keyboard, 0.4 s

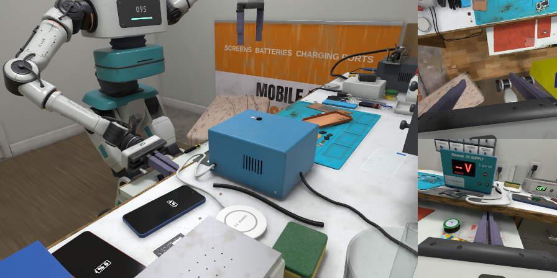R -78 412 650, 80 26 -54, -56 0 -83, 6. L 166 140 1262, 0 100 0, -63 0 -77, 128. Camera 449, -1 42 91, 100 3 0

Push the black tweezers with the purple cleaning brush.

R> d49 f7 s33 k1 e1 x6
